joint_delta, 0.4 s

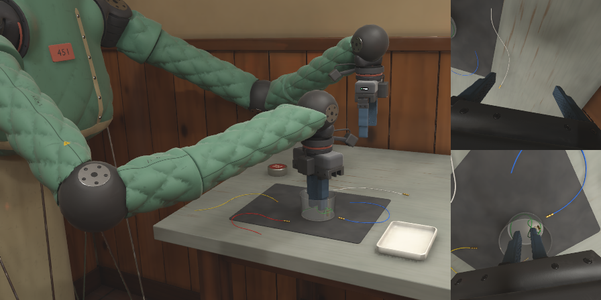R joints 59 22 -68 93 -119 99 3, 784 9 31, 0 0 -100, 87 -50 0, 18. L joints 51 33 -37 94 55 -116 37, 843 264 146, 0 0 -100, 0 100 0, 110. Torso joints 685. Camera 1086 -1061 487, -42 86 -28, 90 42 -6

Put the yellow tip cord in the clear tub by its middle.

R526506510521529528514500
